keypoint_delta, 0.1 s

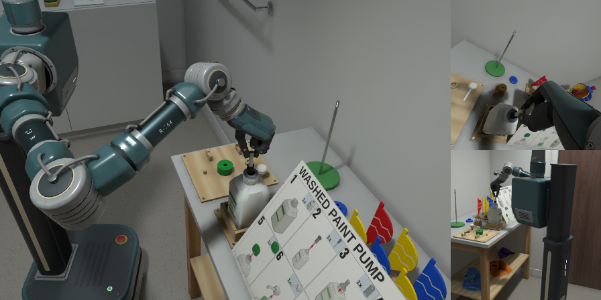R 83 579 691, 0 100 0, 100 0 8, 0, tips 15 34 124, 16 54 126, 6 45 63, -10 43 56, -22 41 51. Base. Camera 816, 2 64 77, 100 -4 0

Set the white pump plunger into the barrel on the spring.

R501508500505500500496500499t501513496i502487495m500499501r500500500l500500500 B500500500
